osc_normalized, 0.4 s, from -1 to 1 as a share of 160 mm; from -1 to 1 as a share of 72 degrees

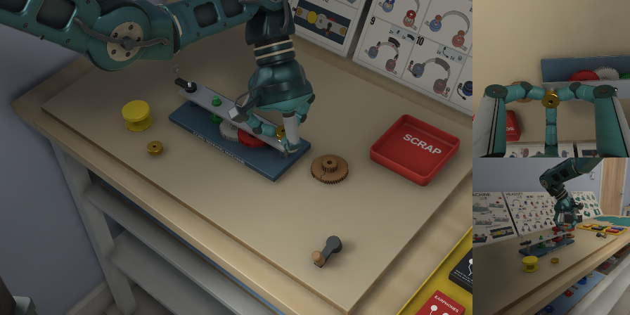R 369 -344 72, 1 0 -100, 92 39 1, 22, tips 0 -20 135, 16 9 135, -16 10 135. Base. Camera -441 -454 894, 67 16 -72, 13 -99 -9

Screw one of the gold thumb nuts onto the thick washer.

[-0.002, 0.002, 0.000, -0.001, 0.005, -0.209, 0.91, 0.000, -0.015, 0.007, 0.009, 0.005, 0.008, -0.015, 0.007, 0.011, 0.000, 0.000, 0.000]
